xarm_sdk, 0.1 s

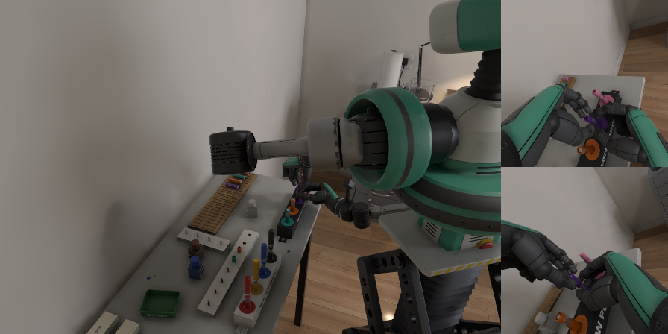R 420 196 74, 45 87 -21, 89 -46 1, 7, tips 15 35 124, 24 57 126, 6 58 125, -10 43 56, -22 42 51. L 419 199 111, -1 -1 -100, -98 -20 1, 19, tips 15 -30 124, 24 -65 125, 6 -64 125, -10 -40 66, -21 -39 60. Base. Camera -552 608 840, 82 -20 -54, -24 -97 0
right.set_servo_cartesian([419.6, 196.1, 73.8, 177.6, -77.7, 65.2])
right.set_gripper_position(61)
right.move_thumb(14.8, 35.4, 123.8)
right.move_index(23.7, 56.9, 125.5)
right.move_middle(5.9, 57.7, 125.3)
right.move_ring(-10.4, 43.3, 55.6)
right.move_little(-22.1, 41.8, 51.2)
left.set_servo_cartesian([418.8, 199.4, 110.7, 179.2, -0.6, -78.5])
left.set_gripper_position(170)
left.move_thumb(15.3, -30.0, 123.9)
left.move_index(23.7, -64.7, 125.3)
left.move_middle(5.8, -63.7, 125.0)
left.move_ring(-10.1, -40.3, 66.2)
left.move_little(-21.1, -38.7, 59.7)
base.move(0.0, 0.0, 0.0)

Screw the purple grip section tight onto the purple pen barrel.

right.set_servo_cartesian([419.7, 196.0, 73.7, 178.0, -77.9, 64.9])
right.set_gripper_position(0)
right.move_thumb(16.6, 60.6, 112.9)
right.move_index(21.0, 43.3, 119.8)
right.move_middle(5.8, 45.5, 118.9)
right.move_ring(-10.6, 43.7, 55.4)
right.move_little(-21.6, 41.3, 51.5)
left.set_servo_cartesian([419.3, 199.0, 110.0, 179.3, 0.0, -49.5])
left.set_gripper_position(173)
left.move_thumb(15.4, -30.5, 124.1)
left.move_index(24.0, -64.9, 125.4)
left.move_middle(5.8, -63.5, 125.0)
left.move_ring(-10.2, -40.4, 65.7)
left.move_little(-20.9, -39.0, 59.8)
base.move(0.1, 0.0, 0.0)
